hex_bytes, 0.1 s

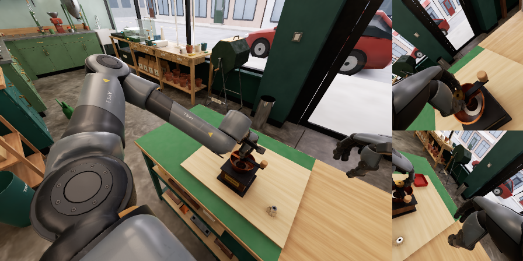R 415 333 241, 1 100 0, 26 0 97, 41, tips 17 18 123, 26 75 125, 6 76 125, -13 40 67. L 196 451 380, 1 100 -1, -70 0 -71, 21, tips 16 -27 123, 25 -66 124, 6 -65 124, -13 -42 57. Camera 1470, 0 66 75, 100 0 0

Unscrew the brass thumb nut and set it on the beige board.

8018018008008007FF91A8008008008008008008008008008008008007FB7F97FF800809558EEF800800800800800800800800800800800800
